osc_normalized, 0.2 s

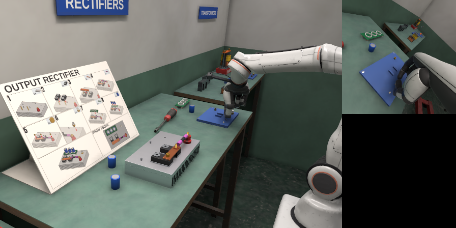R 484 -220 24, 0 -1 -100, 32 -95 1, 0, tips 25 53 154, 27 79 156, 9 63 90, -14 59 80, -31 59 73. Base. Camera 155 950 476, 43 -83 -36, -88 -48 6

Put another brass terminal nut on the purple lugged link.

[0.002, 0.001, 0.017, 0.000, 0.000, 0.000, 1.00, 0.000, 0.000, 0.000, 0.000, 0.000, 0.000, 0.000, 0.000, 0.000, 0.000, 0.000, 0.000, 0.000, 0.000, 0.000, 0.000, 0.000, 0.000]
